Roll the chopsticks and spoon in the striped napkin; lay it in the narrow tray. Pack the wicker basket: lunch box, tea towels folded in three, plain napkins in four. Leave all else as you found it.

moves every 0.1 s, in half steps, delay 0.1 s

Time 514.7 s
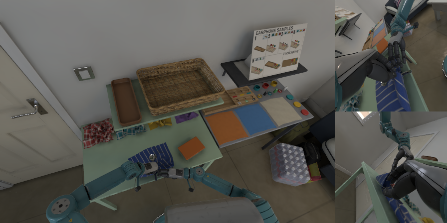C555 R507764317427567508433426503030t515524624i521569625m504570625e618733280 L492752318503600502414503449000t514457623i520444625m503448624e416686262

R493492526497498478500t500496500i500504500m500503500
R491494530497498478500
R491494534497498476500t500497500i500503500m500503500
R489494536497498474500t500497500i500502500m500503500e477406617
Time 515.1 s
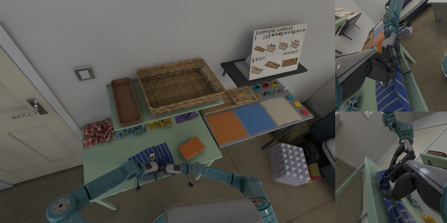C555 R506763322437578506423437504038t515520624i521574625m504573625e620723298 L492752318503600502414503449000t514457623i520444625m503448624e416686262

R489494540497498474500t500497500i500503500m500503500e464400607
R489494542495496474500i500502500e462430569
R487494544495498472500t500497500i500503500m500503500e463464537
R485496542497498472500m500502500
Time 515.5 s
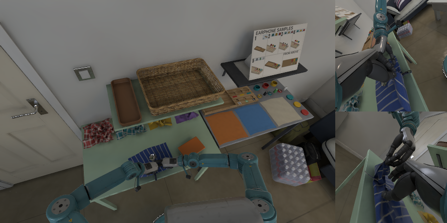C555 R504762331453588504412452503044t515517624i521577625m504577625e614705318 L492752318503600502414503449000t514457623i520444625m503448624e416686262

R485496544499498472500t500497500i500503500m500503500
R483496544497498474500
R483496542497498476500t500497500i500503500m500503500
R485496540499498476500i500501500m500501500
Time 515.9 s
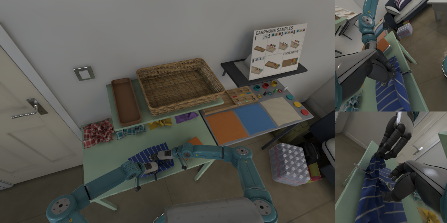C555 R501762340471596502404471502050t515514624i521580625m504580625e605701324 L492752318503600502414503449000t514457623i520444625m503448624e416686262

R487496536499498478500t500497500i500503500m500503500
R487498534500498480500i500502500m500502500
R489498530500500482500t500497500i500504500m500504500
R491498526500500484500i500501500m500501500
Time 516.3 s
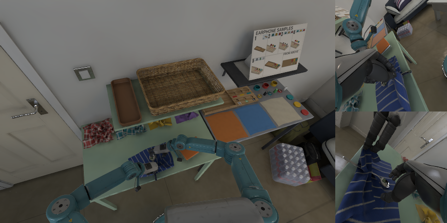C555 R499761348487599500401487501056t515511624i521582625m504582625e594697327 L492752318503600502414503449000t514457623i520444625m503448624e416685262

R492498518500500488500t501496500i500503500m500503500
R494498512500500492500
R496500508
hold
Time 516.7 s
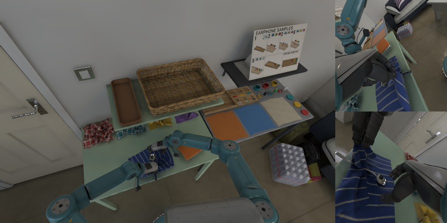C555 R498761352496600500400496501062t515508624i521585625m504585625e587694328 L492752318503600502414503449000t514457623i520444625m503448624e416685262

hold
hold
R496502496500496496500
R492504494502492492500t500501500
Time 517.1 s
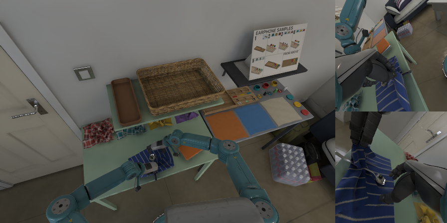C555 R498761352497600500400497501064t515507624i521586625m504586625e587694328 L493752318503600502414503449000t514457623i520444625m503448624e416685262

R486504492502488488500
R482506490502486484500
R480506488502484482500
R480508486502482482500
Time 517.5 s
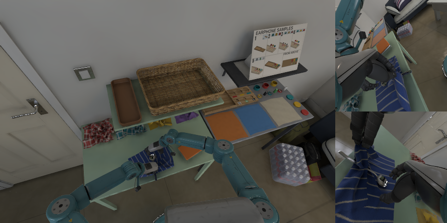C555 R495762350507600501401507491063t515508624i521586625m504586625e580693328 L492752318503600502414503449000t514457623i520444625m503448624e416685262

R482508486502484484500
R484510490504486484500
R488510494504490488500
R490510494502494492500
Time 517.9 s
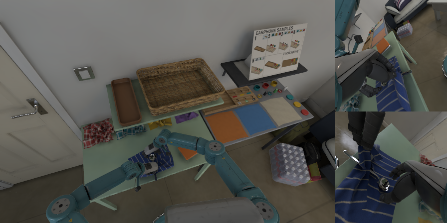C555 R492764348518598504404519480063t515508624i521586625m504586625e569692326 L492752318503600502414503449000t514457623i520444625m503448624e416685262

R496510496
R500514500500498500500
R500516500
R498516500500500500500
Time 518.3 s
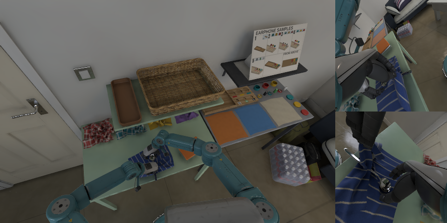C555 R491767348520598505405521478063t515508624i521586625m504586625e565693324 L493752318503600502414503449000t514457623i520444625m503448624e416685262

R500516500
R500514500
R500510500
R500508500
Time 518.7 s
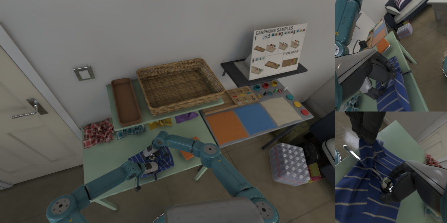C555 R491770348520598504405521478062t515508624i521585625m504586625e563695323 L493752318503600502414503449000t514457623i520444625m503448624e416685262

hold
R502508500i500501500
Rt500503500i500498500m500497500
Rt500505500m500499500
